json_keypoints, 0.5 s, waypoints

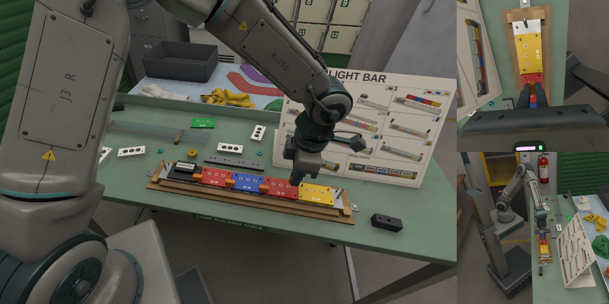R 80 -474 85, 1 0 -100, -77 64 -1, 11. Base. Camera -132 -162 509, 62 -35 -71, -48 -88 1
{"arm": {"points": [79.2, -473.7, 204.6, 91.9, -483.7, 84.7, 68.1, -464.0, 84.5]}, "base": [0.0, 0.0, 0.000]}

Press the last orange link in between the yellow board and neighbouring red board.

{"arm": {"points": [55.5, -477.2, 184.9, 63.2, -483.9, 64.9, 47.7, -471.2, 64.9]}}
